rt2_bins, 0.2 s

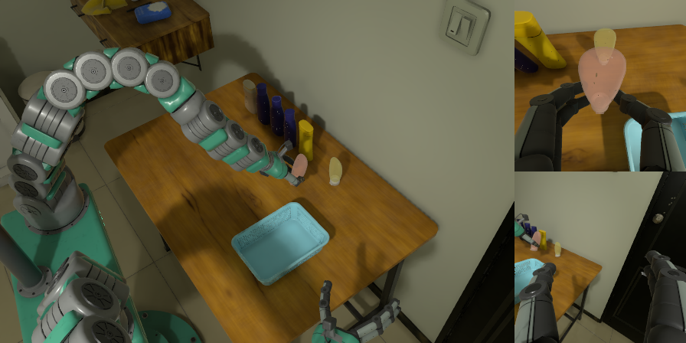R 584 -492 292, 86 50 -7, 50 -82 28, 126, tips 0 -75 146, 12 74 147, -12 74 147. L 721 -12 124, 66 2 -75, -2 -100 -4, 32, tips 0 26 145, 12 -25 146, -12 -21 146. Camera 255 -806 1194, 26 61 -75, 88 -47 -7

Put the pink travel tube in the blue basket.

0 128 128 128 128 128 128 0 128 128 128 128 128 128 128 128 128 99 105 134 130 151 114 221 128 128 128 128 128 128 128 128 128
